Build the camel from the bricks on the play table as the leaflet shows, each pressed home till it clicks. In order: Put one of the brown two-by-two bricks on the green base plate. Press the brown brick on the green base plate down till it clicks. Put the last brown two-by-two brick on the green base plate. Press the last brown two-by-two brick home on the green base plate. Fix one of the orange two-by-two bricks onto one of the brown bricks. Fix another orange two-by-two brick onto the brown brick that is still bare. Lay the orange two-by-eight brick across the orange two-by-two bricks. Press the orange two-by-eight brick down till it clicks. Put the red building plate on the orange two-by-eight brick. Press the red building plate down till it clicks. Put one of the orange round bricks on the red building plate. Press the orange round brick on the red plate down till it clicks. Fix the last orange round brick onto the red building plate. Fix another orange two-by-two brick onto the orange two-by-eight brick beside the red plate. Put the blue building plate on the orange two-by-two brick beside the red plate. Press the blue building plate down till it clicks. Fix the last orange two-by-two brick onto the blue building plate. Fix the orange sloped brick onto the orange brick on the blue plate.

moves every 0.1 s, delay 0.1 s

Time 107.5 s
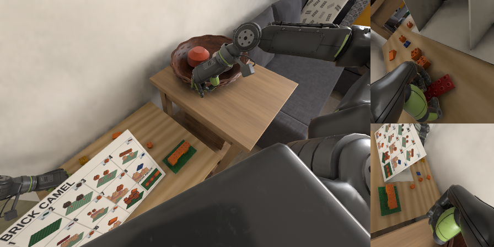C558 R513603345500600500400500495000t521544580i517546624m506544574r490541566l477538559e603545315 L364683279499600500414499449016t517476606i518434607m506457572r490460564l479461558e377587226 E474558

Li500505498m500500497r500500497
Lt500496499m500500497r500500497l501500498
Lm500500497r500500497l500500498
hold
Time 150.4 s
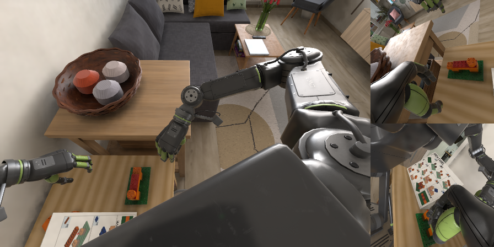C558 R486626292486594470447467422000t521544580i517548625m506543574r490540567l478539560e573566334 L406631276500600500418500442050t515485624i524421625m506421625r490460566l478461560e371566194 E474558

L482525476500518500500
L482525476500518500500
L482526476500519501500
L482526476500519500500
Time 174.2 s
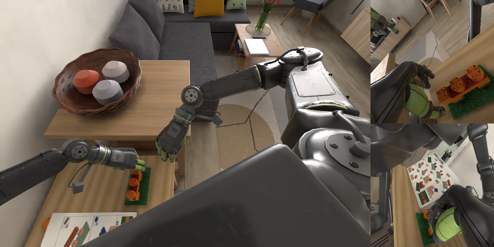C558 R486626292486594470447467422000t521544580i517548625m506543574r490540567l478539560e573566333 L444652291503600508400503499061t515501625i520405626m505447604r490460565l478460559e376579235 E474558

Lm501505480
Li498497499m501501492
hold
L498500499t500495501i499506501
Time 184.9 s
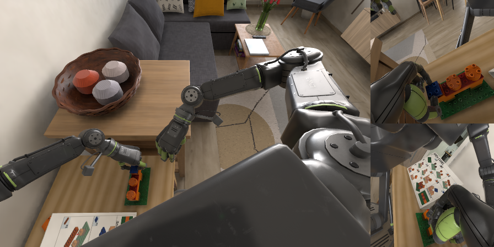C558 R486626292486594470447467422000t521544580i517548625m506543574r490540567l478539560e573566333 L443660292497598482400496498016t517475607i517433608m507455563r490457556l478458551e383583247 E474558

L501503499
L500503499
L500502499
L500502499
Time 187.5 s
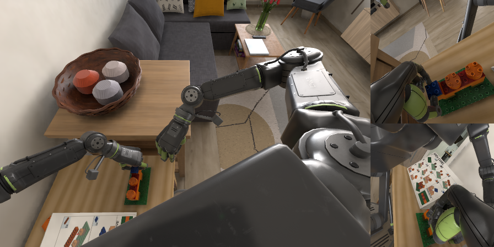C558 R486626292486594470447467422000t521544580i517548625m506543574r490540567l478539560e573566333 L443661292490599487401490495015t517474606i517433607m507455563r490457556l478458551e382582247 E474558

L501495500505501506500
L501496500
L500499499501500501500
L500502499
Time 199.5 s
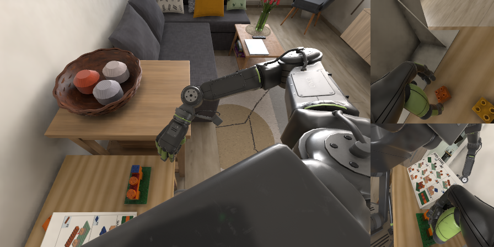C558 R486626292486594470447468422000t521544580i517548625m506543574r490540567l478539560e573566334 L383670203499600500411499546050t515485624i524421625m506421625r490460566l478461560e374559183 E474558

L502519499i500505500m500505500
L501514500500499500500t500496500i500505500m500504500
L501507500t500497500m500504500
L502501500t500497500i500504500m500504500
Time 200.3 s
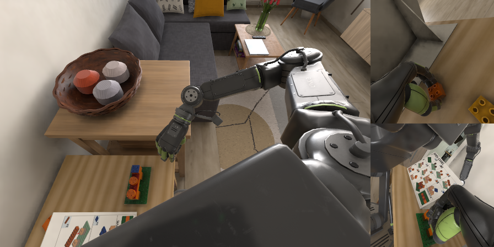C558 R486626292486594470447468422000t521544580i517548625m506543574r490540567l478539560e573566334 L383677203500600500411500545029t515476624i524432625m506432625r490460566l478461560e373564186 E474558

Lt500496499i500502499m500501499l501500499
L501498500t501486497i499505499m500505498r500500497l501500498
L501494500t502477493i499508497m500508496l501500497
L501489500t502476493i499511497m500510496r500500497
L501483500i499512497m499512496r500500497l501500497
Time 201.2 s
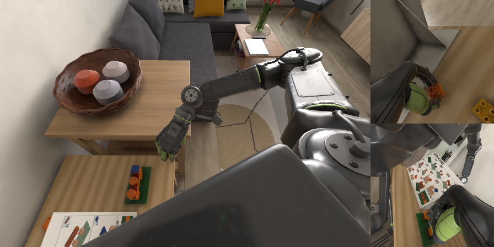C558 R486626292486594470447468422000t521544580i517548625m506543574r490540567l478539560e573566334 L383670203500600500411500545026t515474624i524433625m506433625r490460560l479461555e374558182 E474558

Lm500511496r500499497l500499498
L501496501
L499483509500499500500
L497469518499498500500r500499499l500499499
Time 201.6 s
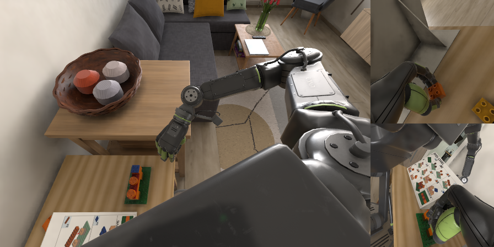C558 R486626292486594470447468422000t521544580i517548625m506543574r490540567l478539560e573566334 L383668204501600500411501545026t515474624i524433625m506433625r490460557l479460552e374557182 E474558

L496459523499497500500
L496454526500496499500
L498453528500496499500r499499499l500499499
L499453528499496499500
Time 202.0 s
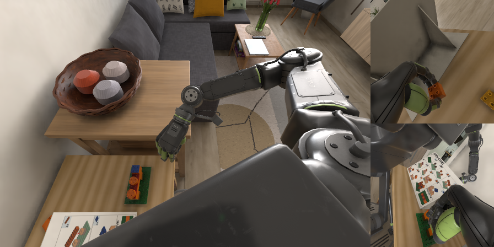C558 R486626292486594470447467422000t521544580i517548625m506543574r490540567l478539560e573566334 L381650214501600500409501541026t515474624i524433625m506433625r490459557l478459552e375551178 E474558

L501453529499496499500
L504454530499496500500
L508454530499496500500
L512455530500496500500
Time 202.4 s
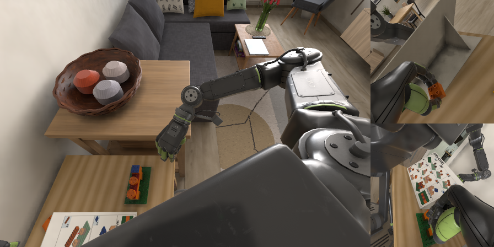C558 R486626292486594470447468422000t521544580i517548625m506543574r490540567l478539560e573566334 L382630227502600498406502535026t515474624i524433625m506433625r490458556l478458551e376550177 E474558

L517457531500496500500
L522459532499496500500
L526464533499495500500
L530469534500495501500
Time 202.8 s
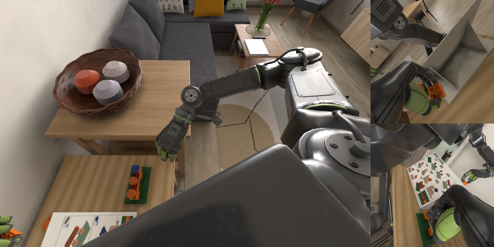C558 R486626292486594470447468422000t521544580i517548625m506543574r490540567l478539560e573566334 L389612241502600498404502530026t515474624i524433625m506433625r490458556l478458551e373552183 E474558

L534476536500495501500e490508528
L537484537500495500500e489506534
L539496537500495500500e491508537
L540506536500494501500e494514541
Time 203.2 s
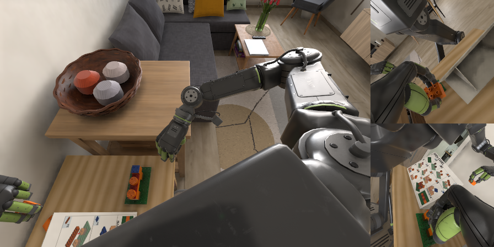C558 R486626292486594470447468422000t521544580i517548625m506543574r490540567l478539560e573566334 L404603257501600497402501522026t515474624i524433625m506433625r490458556l478458551e369556197 E474558

L539515534500494500500e496515538
L537523532501495500500
L535529529501495500500
L533533527501495500500
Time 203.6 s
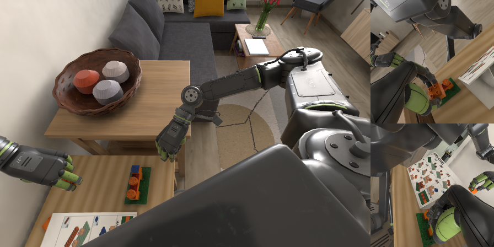C558 R486626292486594470447468422000t521544580i517548625m506543574r490540567l478539560e573566333 L420611272500600497401500514026t515474624i524433625m506433625r490458556l478458551e368563215 E474558

L531537525501495500500
L529539524502495500500
L528541522502496500500
L526543520501496500500e513523527
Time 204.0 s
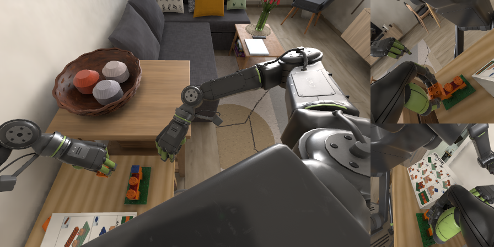C558 R486626292486594470447467422000t521544580i517548625m506543574r490540567l478539560e573566333 L433627284500600497400500507026t515474624i524433625m506433625r490458556l478458551e372573228 E474558

L523543518501496500500e514522523
L519541515501497500500e514521519
L513534509501498500500
L508526504
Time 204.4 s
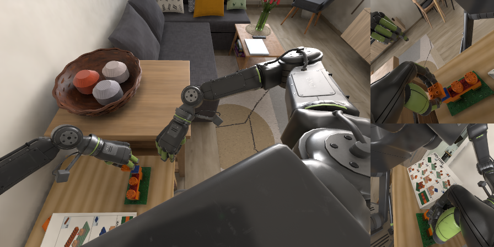C558 R486626292486594470447467422000t521544580i517548625m506543574r490540567l478539560e573566333 L442645291500600497400500502026t515474624i524433625m506433625r490458556l478458551e378582237 E474558

L504514501
hold
hold
hold
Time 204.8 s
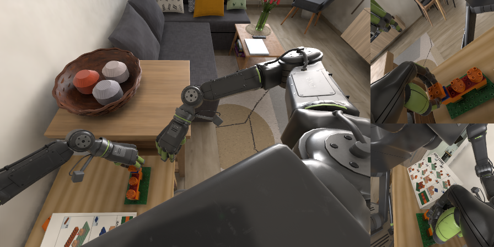C558 R486626292486594470447467422000t521544580i517548625m506543574r490540567l478539560e573566333 L444651292500600498400500502026t515474624i524433625m506433625r490458556l478458551e379584238 E474558

hold
hold
L499500499
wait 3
L501502498501499500500
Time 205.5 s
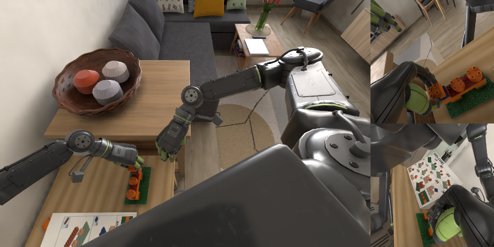C558 R486626292486594470447467422000t521544580i517548625m506543574r490540567l478539560e573566333 L443651292500600498400500501026t515474624i524433625m506433625r490458556l478458551e379584238 E474558

L501505498502498499500
L501505498
L500503499
L501503499
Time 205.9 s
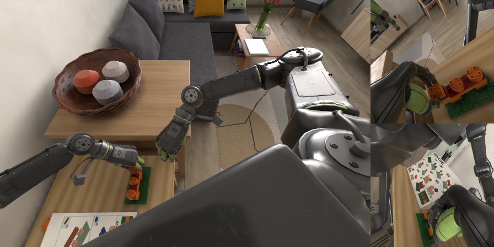C558 R486626292486594470447467422000t521544580i517548625m506543574r490540567l478539560e573566333 L443653292501600499400501500026t515474624i524433625m506433625r490458556l478458551e379585236 E474558

L501503499
hold
hold
L500502499
L500505499
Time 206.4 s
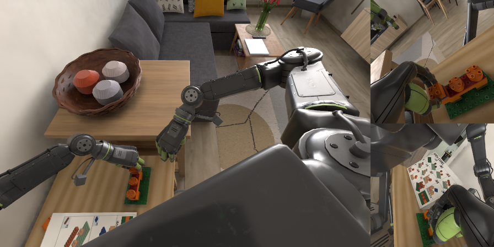C558 R486626292486594470447467422000t521544580i517548625m506543574r490540567l478539560e573566333 L444654292501600499400501500026t515474624i524433625m507433625r490458556l478458551e379586237 E474558

L500507499
L500508498
L500508499t503477493i498512497r500499500
L500509499
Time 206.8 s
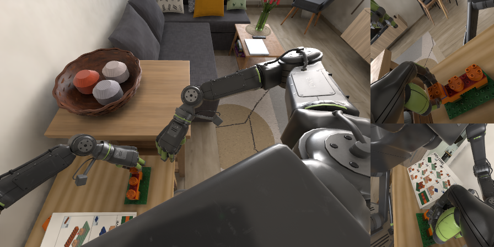C558 R486626292486594470447467422000t521544580i517548625m506543574r490540567l478539560e573566334 L444655293501600500400501500026t515474624i524434625m507433624r490458556l478458551e380586237 E474558

L500509498
hold
hold
hold
L500503498t501482495i499508498m499508498
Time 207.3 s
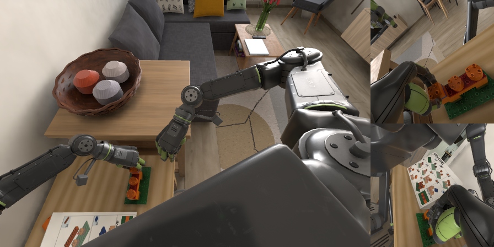C558 R486626292486594470447467422000t521544580i517548625m506543574r490540567l478539560e573566334 L444655293501600500400501500026t516475624i524434625m507434624r490457556l478458551e380587237 E474558

L500498498t500494499i500503500m500503500
Lt500501500i500499500m500499500
L500497499t500503500i500497500m500497500
L500489499t500505500i500495500m500495500
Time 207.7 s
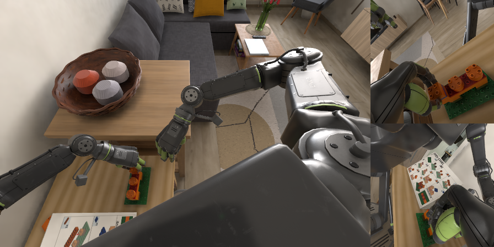C558 R486626292486594470447467422000t521544580i517548625m506543574r490540567l478539560e573566333 L444655292501600499400501500030t516477624i524432625m506432625r490457556l478458551e380586236 E474558

L498480499500499500500t500512500i500487500m500487500r500500503l500502504
L488477496500494501500t500509500i500489500m500490500r500501504l500501503
L477479492501488501500i500493500r500502507l501502505
L469485490501484502500r500501504l501500503
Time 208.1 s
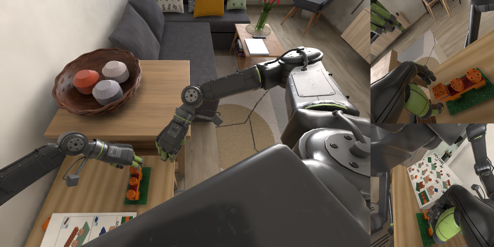C558 R486626292486594470447467422000t521544580i517548625m506543574r490540567l478539560e573566333 L438646290500600500400500490052t515487624i524420626m506420625r490459561l478460555e375581230 E474558

L465490489501482502500r500499503l500500503
L464493489501482502500r500500502l500500502e489482466
L465495489500482502500r500500502
L467497489500482502500
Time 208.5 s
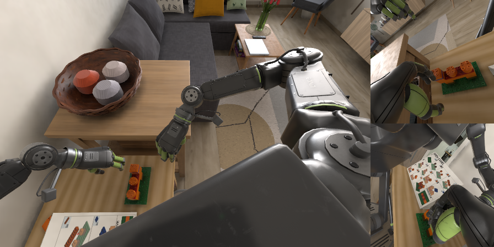C558 R486626292486594470447467422000t521544580i517548625m506543574r490540567l478539560e573566333 L423643286497600500407497463053t515487624i524419626m506420625r490459564l478460558e371574215 E474558

L467498488500482502500r500501501l501500501
L469499487500482501500r500501501
L470501486500481501500
L471502487500481501500r500500501l500501501
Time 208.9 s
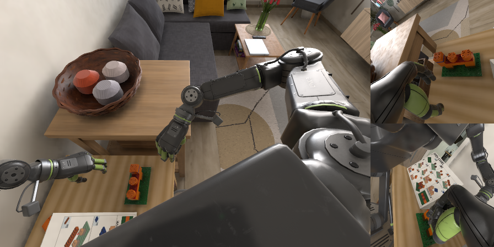C558 R486626292486594470447467422000t521544580i517548625m506543574r490540567l478539560e573566333 L408643281495600499421496438053t515487624i524419626m506420625r490460565l479460559e370568201 E474558

L472502487499482501500
L473502487499482501500
L473503487500481501500
L475503487500481501500
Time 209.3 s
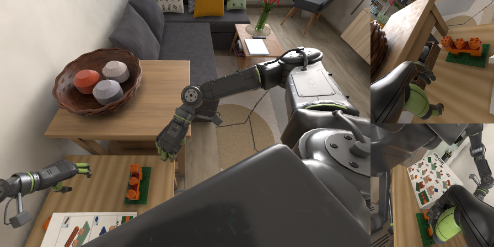C558 R486626292486594470447467422000t521544580i517548625m506543574r490540567l478539560e573566333 L396644275495600497442495419053t515487624i524419626m506420625r490460566l479461560e371563192 E474558

L476504486500481500500
L477504487501482500500
L478504487501482500500
L479504487500481499500
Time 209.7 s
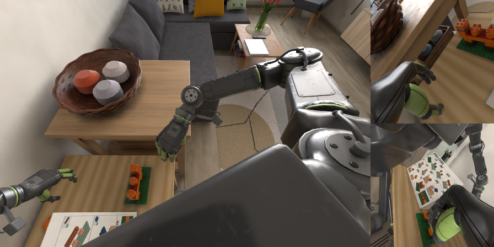C558 R486626292486594470447468422000t521544580i517548625m506543574r490540567l478539560e573566334 L385646269496600497468496406053t515487624i524419626m506420625r490460566l479461560e373558185 E474558

L480505487500481499500
L481505487501482500500
L483505488502482500500
L485505488501481500500
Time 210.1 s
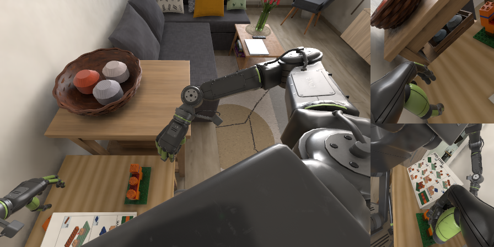C558 R486626292486594470447468422000t521544580i517548625m506543574r490540567l478539560e573566334 L376649264499600497496497400053t515487624i524419626m506420625r490460566l479461560e374555182 E474558

L486506487501481500500
L487507487501481500500
L489507487501481500500
L489507487501481500500
